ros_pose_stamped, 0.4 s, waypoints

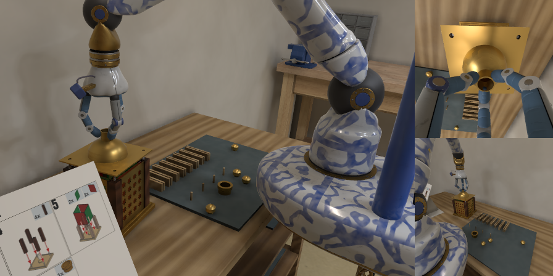R 510 277 224, 2 -1 -100, 95 -32 2, 21, tips 0 -16 145, 18 10 146, -16 10 146. Base. Camera -58 820 542, 46 -80 -39, -85 -52 6
pose: {position: {x: 0.5096, y: 0.2775, z: 0.2242}, orientation: {x: 0.813, y: 0.582, z: 0.003, w: 0.009}}
gripper: {position: 0.0209}
thumb: {thumb_x: 0.0000, thumb_y: -0.0164, thumb_z: 0.1450}
index: {index_x: 0.0175, index_y: 0.0104, index_z: 0.1459}
middle: {middle_x: -0.0158, middle_y: 0.0098, middle_z: 0.1458}
base: {forward: 0.0000, left: 0.0000, turn_left: 0.000}

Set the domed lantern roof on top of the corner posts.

pose: {position: {x: 0.5087, y: 0.2782, z: 0.2201}, orientation: {x: 0.816, y: 0.578, z: 0.006, w: 0.006}}
gripper: {position: 0.0059}
thumb: {thumb_x: 0.0000, thumb_y: 0.0026, thumb_z: 0.1340}
index: {index_x: -0.0154, index_y: -0.0057, index_z: 0.1220}
middle: {middle_x: 0.0173, middle_y: -0.0041, middle_z: 0.1218}
base: {forward: 0.0000, left: 0.0001, turn_left: 0.000}
